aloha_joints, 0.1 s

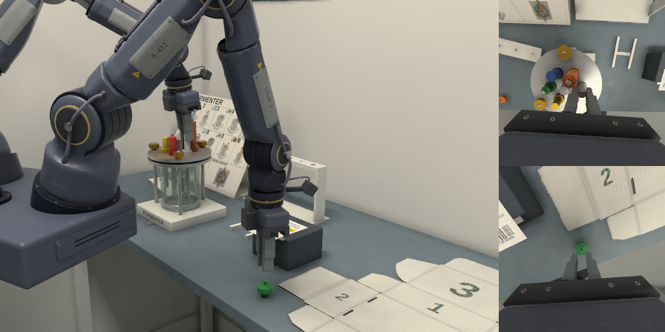R joints 77 28 21 122 -57 24 30, 219 -471 834, 0 0 -100, -63 -78 0, 16. L joints -40 53 -4 81 -19 53 25, 481 -98 992, 12 -5 -99, -40 -92 0, 15. Torso joints 568. Base. Camera -599 -899 1290, 84 47 -27, 49 -87 0
[-0.694, 0.917, -0.064, 1.413, -0.325, 0.920, 0.431, 0.13, 1.351, 0.497, 0.366, 2.122, -0.990, 0.413, 0.521, 0.15, 0.568, 0.000, 0.000, 0.000]

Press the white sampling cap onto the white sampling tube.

[-0.685, 0.938, -0.065, 1.414, -0.322, 0.908, 0.431, 0.27, 1.297, 0.562, 0.291, 2.101, -1.066, 0.366, 0.593, 0.15, 0.568, 0.000, 0.000, 0.000]
